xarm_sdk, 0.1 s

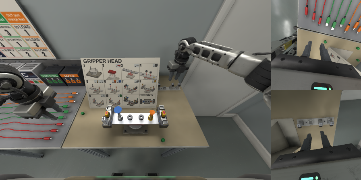R 560 -246 970, -1 0 -100, 17 -99 0, 31. L 301 350 992, 0 0 -100, 100 1 0, 29. Base. Head 0 49. Camera 118 0 1360, 66 0 -75, 0 -100 0
right.set_servo_cartesian([560.5, -245.5, 970.2, -179.9, 0.6, 9.9])
right.set_gripper_position(242)
left.set_servo_cartesian([301.3, 349.8, 991.8, 179.8, 0.0, 90.5])
left.set_gripper_position(223)
base.move(0.0, 0.0, 0.0)
head.move(0.0, 48.8)

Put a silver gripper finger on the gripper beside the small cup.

right.set_servo_cartesian([574.5, -264.5, 947.9, -179.9, 0.0, 2.2])
left.set_servo_cartesian([301.4, 350.0, 991.7, 179.8, 0.1, 90.5])
head.move(0.0, 48.7)
